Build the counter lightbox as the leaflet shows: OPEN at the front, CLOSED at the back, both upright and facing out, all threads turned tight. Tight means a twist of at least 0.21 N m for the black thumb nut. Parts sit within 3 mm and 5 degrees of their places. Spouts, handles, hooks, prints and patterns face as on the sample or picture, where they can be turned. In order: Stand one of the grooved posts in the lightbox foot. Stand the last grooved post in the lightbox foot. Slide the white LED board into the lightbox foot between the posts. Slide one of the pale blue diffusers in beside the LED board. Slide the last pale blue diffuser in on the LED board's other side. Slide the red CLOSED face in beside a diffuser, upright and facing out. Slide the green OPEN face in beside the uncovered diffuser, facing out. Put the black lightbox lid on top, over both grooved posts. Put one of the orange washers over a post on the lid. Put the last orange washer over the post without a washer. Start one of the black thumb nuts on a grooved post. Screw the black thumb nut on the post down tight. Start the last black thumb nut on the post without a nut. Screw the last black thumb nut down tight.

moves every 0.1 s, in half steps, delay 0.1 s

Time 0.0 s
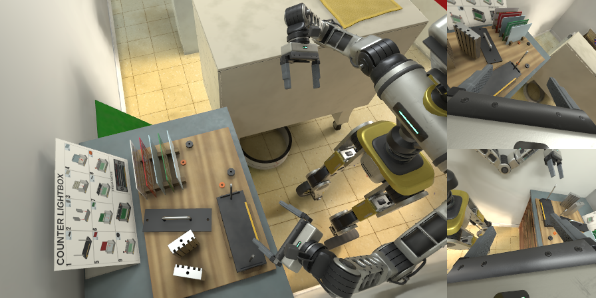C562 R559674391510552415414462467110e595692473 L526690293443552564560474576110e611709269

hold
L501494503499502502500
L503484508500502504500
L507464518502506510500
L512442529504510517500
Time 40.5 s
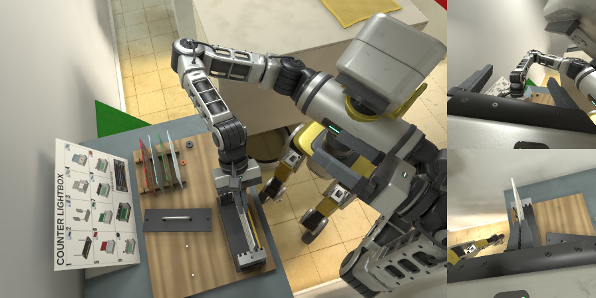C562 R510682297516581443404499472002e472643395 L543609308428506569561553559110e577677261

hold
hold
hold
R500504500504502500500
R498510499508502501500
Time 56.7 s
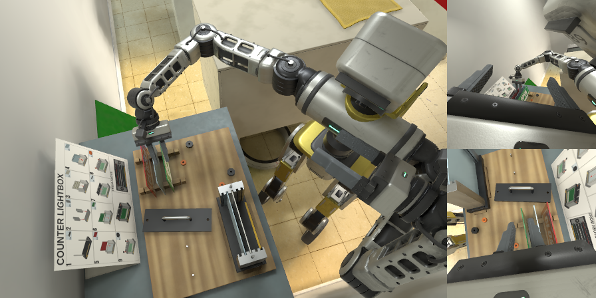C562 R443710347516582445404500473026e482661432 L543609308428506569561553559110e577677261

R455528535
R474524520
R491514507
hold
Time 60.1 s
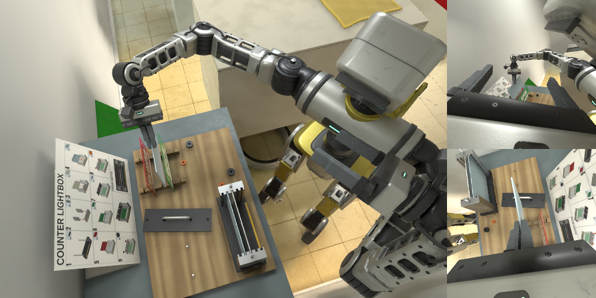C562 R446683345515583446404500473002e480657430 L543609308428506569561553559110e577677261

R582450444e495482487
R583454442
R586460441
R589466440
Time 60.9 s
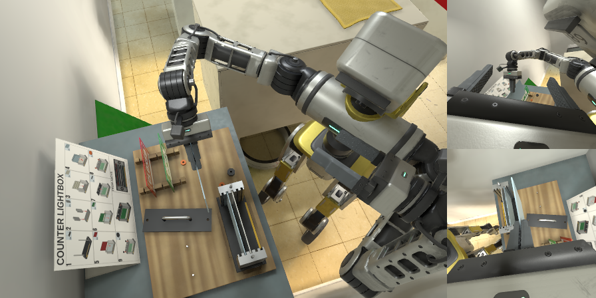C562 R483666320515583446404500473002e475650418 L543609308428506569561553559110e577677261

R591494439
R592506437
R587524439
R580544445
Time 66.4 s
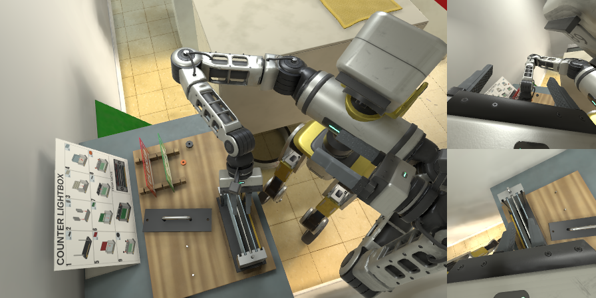C562 R508696301502582443400500497026e471651394 L543609308428506569561553559110e577677261

R455488520500540500500
R455492520500540500500
R454494522500538500500
R456496523500538500500
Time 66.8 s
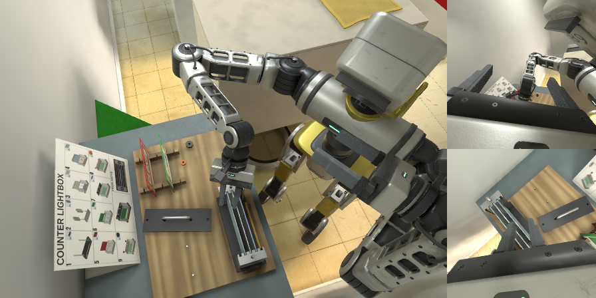C562 R499694305485582445403500526026e471650398 L543609308428506569561553559110e577677261

R454498522500538500500
R455502524500540500500e503492508
R455504524502540501500
R455504524501538503500
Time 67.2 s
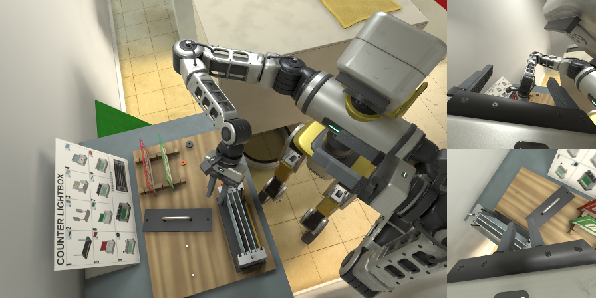C562 R489694310470582451415501553026e472649401 L543609308428506569561553559110e577677261

R455504524499538502500
R455506524500540500500
R457508525500540500500
R457508525500538500500
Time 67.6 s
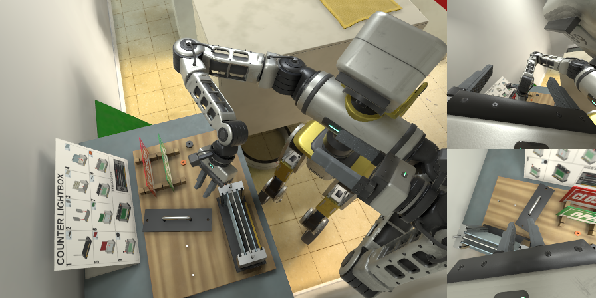C562 R479694316457582462433500575026e472649402 L543609308428506569561553559110e577677261

R457508525500538500500
R457508525500540500500
R459508526502538501500
R459508526502538501500e500496496
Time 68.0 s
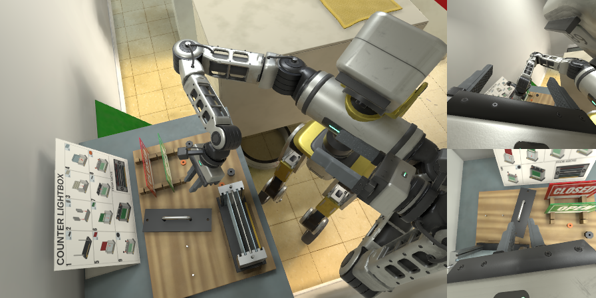C562 R470696321448582475457500590026e471650402 L543609308428506569561553559110e577677261

R459510526500538500500e500496494
R459510526499540502500
R460512527499540502500
R461512525500538500500
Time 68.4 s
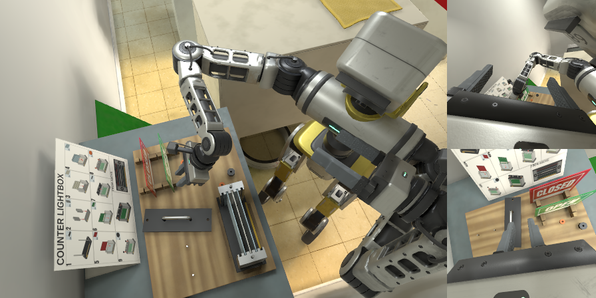C562 R461698327443582491485500599026e471650401 L543609308428506569561553559110e577677261

R461512525500538500500
R460512527502538501500
R462512527502538501500
R463512526500540500500
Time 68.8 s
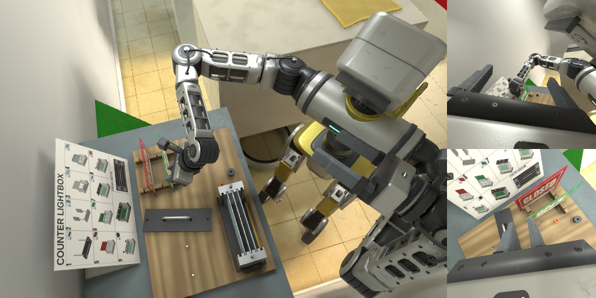C562 R453701332443582508513500599026e471652399 L543609308428506569561553559110e577677261

R463512526499540502500
R464512524499538502500
R466514525500538500500
R466514525500538500500e499502487
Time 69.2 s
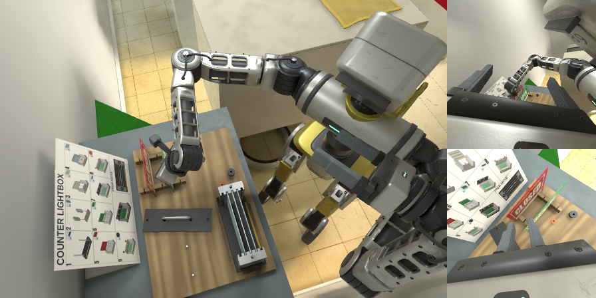C562 R445704337447581524541500591026e471653397 L543609308428506569561553559110e577677261

R463514526500538500500e499502487
R466514525500538500500e499506487
R468516525500538500500e499508482
R466516525502538501500
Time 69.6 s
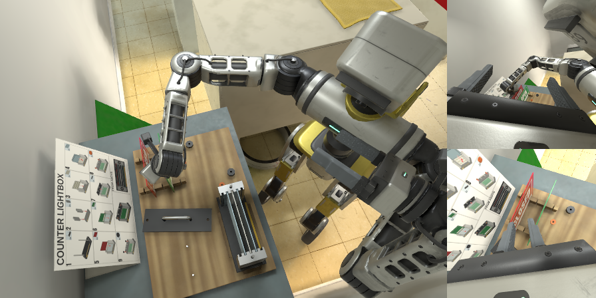C562 R438707343456582538565500576026e470655394 L543609308428506569561553559110e577677261

R466516523502538501500
R469516522499540502500
R469518522499538502500
R469520522500538500500
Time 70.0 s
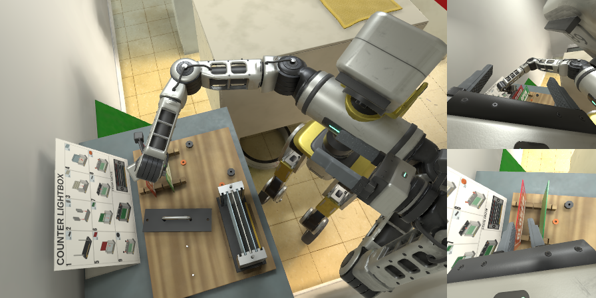C562 R431710348469581549585500553026e470657389 L543609308428506569561553559110e577677261

R472522521500538500500
R479522515500532500500
R487520510500522500500
R494512504500512500500
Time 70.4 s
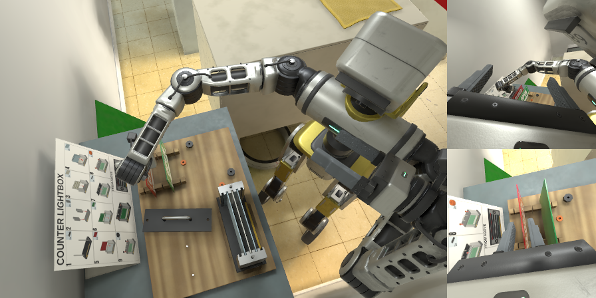C562 R425715352482581556595500531026e471660383 L543609308428506569561553559110e577677261

hold
hold
hold
R499504502
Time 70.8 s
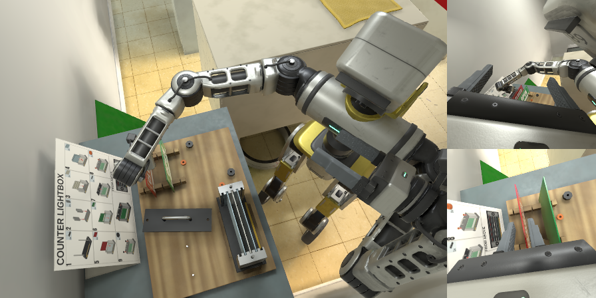C562 R425716352484581556596500527026e471661382 L543609308428506569561553559110e577677261

R498512504
R498522506
R497530507
R499532508
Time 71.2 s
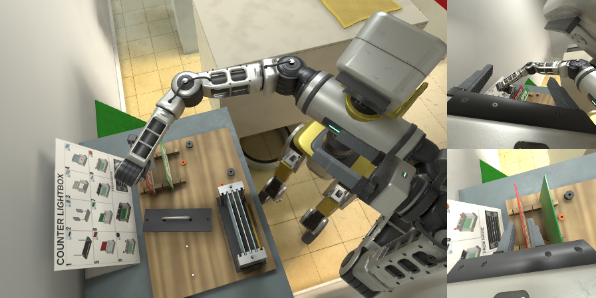C562 R425719353484581556596500527026e471662382 L543609308428506569561553559110e577677261

R499530508
R498520504
R499512502
hold
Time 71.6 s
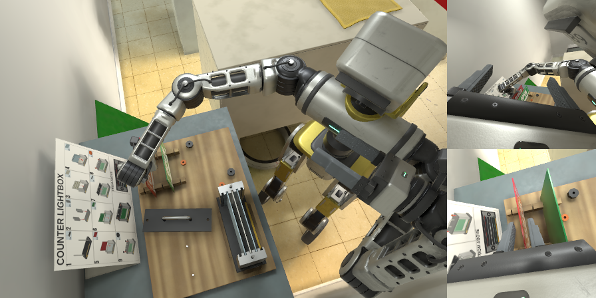C562 R424725354484581556596500527026e471664382 L543609308428506569561553559110e577677261

hold
R500500500499500502474
hold
R499500502500500500500
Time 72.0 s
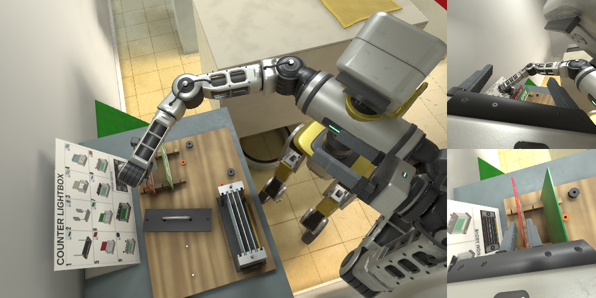C562 R424725354484581556596500527005e471665383 L543609308428506569561553559110e577677261

hold
hold
hold
R501482498
R501460498
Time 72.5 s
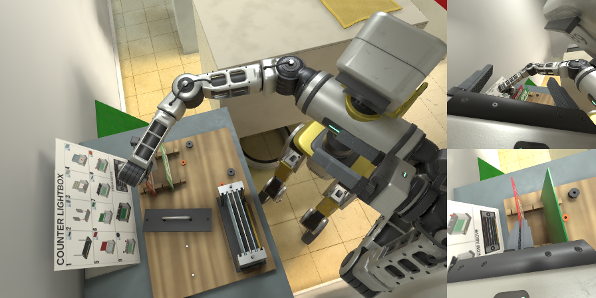C562 R424725354484581556596500527002e471665383 L543609308428506569561553559110e577677261

R500436500
R500420500500496500500
R499414497500486500500
R499418497500474500500e501448524
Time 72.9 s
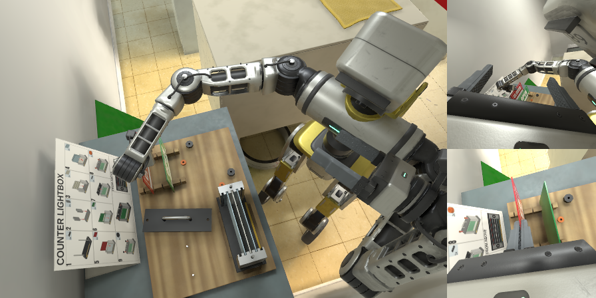C562 R424713354483581556596500528002e471660385 L543609308428506569561553559110e577677261

R500430496502464501500e503448529
R500442496502460501500e502464531
R501448492500460500500e502476531
R504450491500462500500e504476532
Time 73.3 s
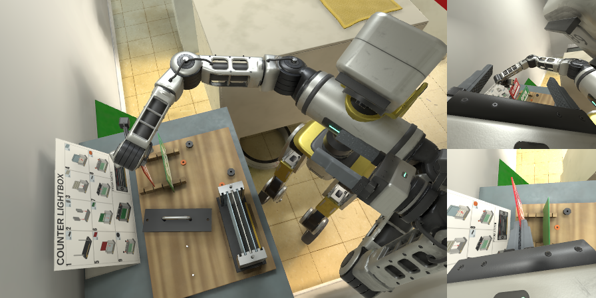C562 R424698353470581551586500551002e471650391 L543609308428506569561553559110e577677261

R507450490500462500500
R510450487500460500500
R513450486500460500500
R516452483500462500500
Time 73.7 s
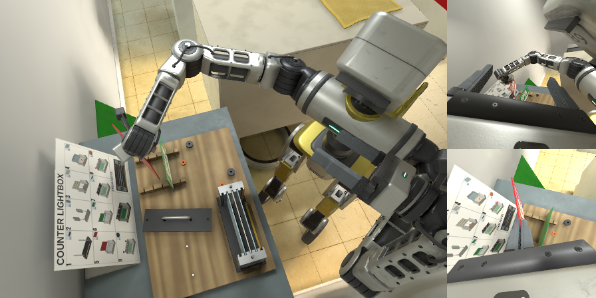C562 R426687351457581540568500573002e472646397 L543609308428506569561553559110e577677261

R519456480500462500500
R523458477500462500500
R525460476501460498500
R529464473501460498500
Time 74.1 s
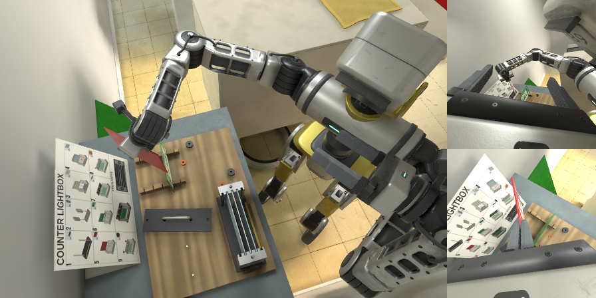C562 R430677347447581526544500590002e473643403 L543609308428506569561553559110e577677261

R534470471500462500500
R537474470500462500500
R537476468500460500500
R540480467500460500500
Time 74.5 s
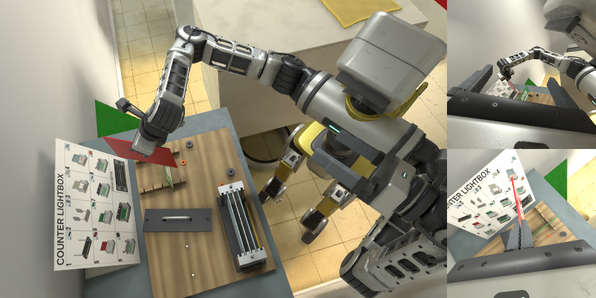C562 R438670340442581508513500599002e474641406 L543609308428506569561553559110e577677261

R541486465500460500500e505492509
R543490466500462500500e505492509
R545492467500462500500
R545496465500460500500
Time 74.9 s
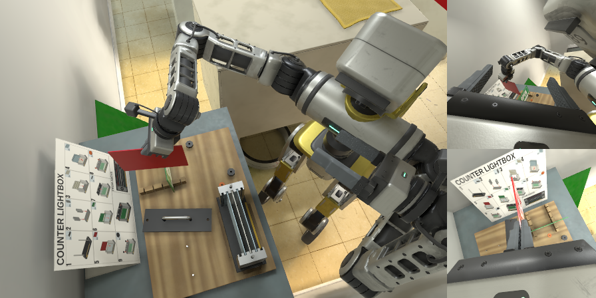C562 R445667333442581493487500599002e475640408 L543609308428506569561553559110e577677261

R545498465500460500500
R545500465500460500500
R545504465500462500500
R545506465500462500500
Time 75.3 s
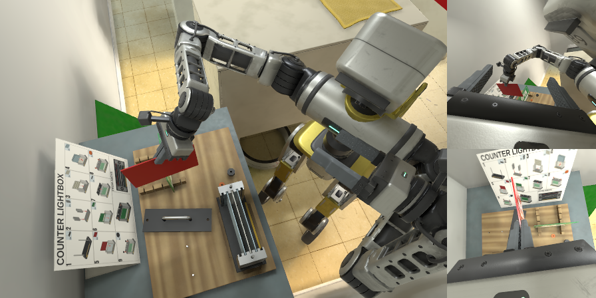C562 R455667326446581476459499591002e475640408 L543609308428506569561553559110e577677261

R547506466501460498500
R547506466501460498500
R548508468500460500500
R548510468500460500500
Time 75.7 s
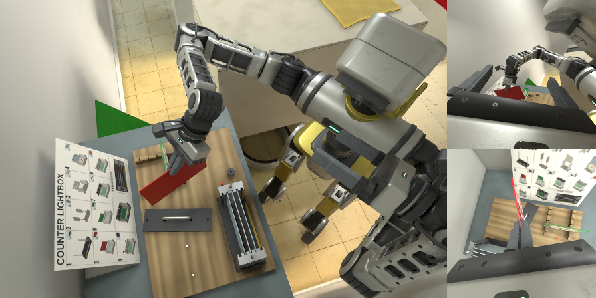C562 R465668319456581462435499576002e474641408 L543609308428506569561553559110e577677261

R546512467498460499500
R546512467498460499500
R547514470500460500500
R547514470500462500500
